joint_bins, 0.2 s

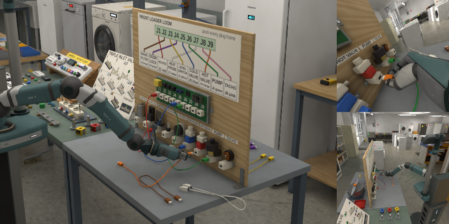R joints -39 69 69 -29 78, 668 547 76, 18 91 -38, 98 -21 -4, 5, tips 15 32 124, 16 59 125, 6 45 63. Torso joints 668. Base. Camera 2029 -994 995, -65 68 -33, 72 69 -1

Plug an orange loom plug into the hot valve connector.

127 129 119 143 126 0 128 128 128 128 128 128 128 128 128 128 128 128 128
